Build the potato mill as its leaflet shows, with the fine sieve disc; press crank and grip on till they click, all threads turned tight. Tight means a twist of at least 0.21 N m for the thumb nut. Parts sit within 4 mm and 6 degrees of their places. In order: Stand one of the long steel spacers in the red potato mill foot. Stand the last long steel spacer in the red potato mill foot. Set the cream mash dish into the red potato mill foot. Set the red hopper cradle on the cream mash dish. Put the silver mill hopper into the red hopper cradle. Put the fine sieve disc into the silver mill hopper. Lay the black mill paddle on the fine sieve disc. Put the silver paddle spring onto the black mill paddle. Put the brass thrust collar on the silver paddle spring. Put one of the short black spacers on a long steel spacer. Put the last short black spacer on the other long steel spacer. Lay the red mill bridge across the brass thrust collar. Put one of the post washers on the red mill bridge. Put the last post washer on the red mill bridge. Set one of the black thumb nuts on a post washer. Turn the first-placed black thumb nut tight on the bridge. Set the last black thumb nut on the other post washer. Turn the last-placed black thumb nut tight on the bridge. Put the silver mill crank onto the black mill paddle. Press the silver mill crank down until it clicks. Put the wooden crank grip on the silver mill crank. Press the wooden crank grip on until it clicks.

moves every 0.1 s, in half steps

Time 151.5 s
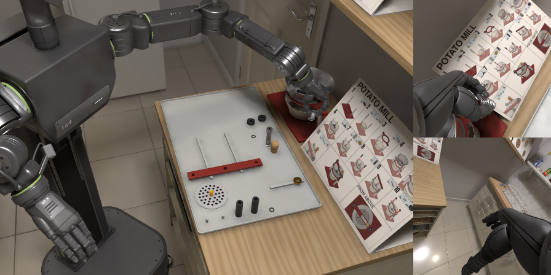C545 R437674358500600500584500445081t513490603i518589604m503590605r489590602l476588586e346649354 L584707490500600500400500508014t513474604i520449605m505447605r492465547l482465543e506659545

L515450625500494500500
L515452625500494500500
L515458627500494500500
L515464627
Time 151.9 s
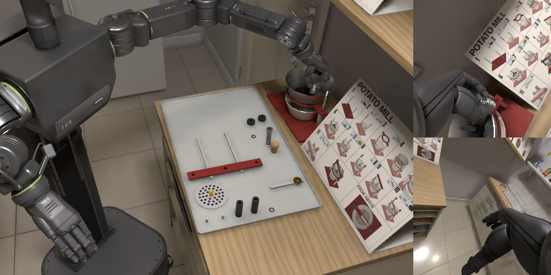C545 R437674358500600500584500445081t513490603i518589604m503590605r489590602l476588586e346649354 L588698513500600499400500505014t513474604i520449605m505447605r492465547l482465543e501656555

L515476625502496501500
L513488616
L510508590
L505522557501498498500
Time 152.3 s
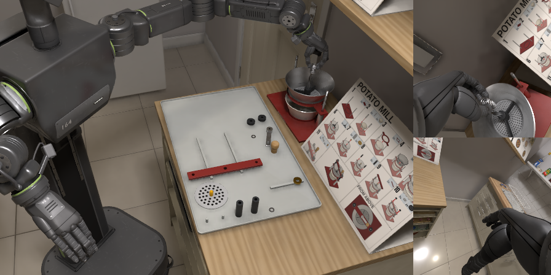C545 R437674358500600500584500445081t513490603i518589604m503590605r489590602l476588586e346649354 L591696534499600500400499503014t513474604i520449605m505447605r492465547l482465543e497656560

L501520527
L499510510
hold
hold
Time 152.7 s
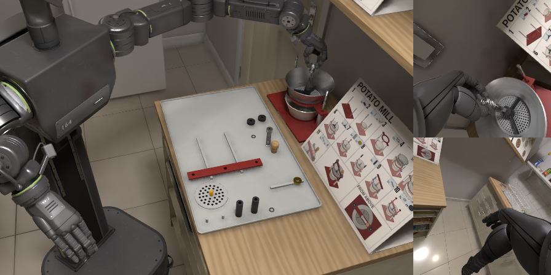C545 R437674358500600500584500445081t513490603i518589604m503590605r489590602l476588586e346649354 L592699537500600500400500502014t513474604i520449605m505447605r492465547l482465543e496656560

hold
hold
L496498499
L495498496
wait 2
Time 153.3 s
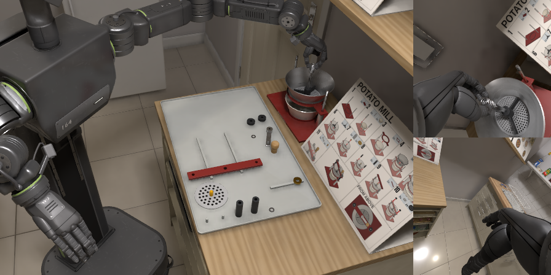C545 R437674358500600500584500445081t513490603i518589604m503590605r489590602l476588586e346649354 L591699537500600500400500502014t513474604i520449605m505447605r492465547l482465543e496656561

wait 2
L500500500
L500502500
L500504500e505494497
L498506501
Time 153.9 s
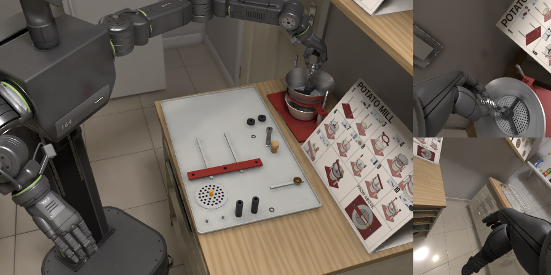C545 R437674358500600500584500445081t513490603i518589604m503590605r489590602l476588586e346649354 L592700537500600500400500502014t513474604i520449605m505447605r492465547l482465543e496656560

L498508501
L496510501
L496510499
L496508499
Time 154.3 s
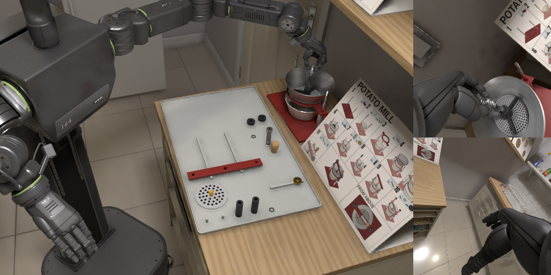C545 R437674358500600500584500445081t513490603i518589604m503590605r489590602l476588586e346648354 L592702537500600500400500502014t513474604i520449605m505447605r492465547l482465543e496656560

L498508501
L498508501
L496506499
L497502497
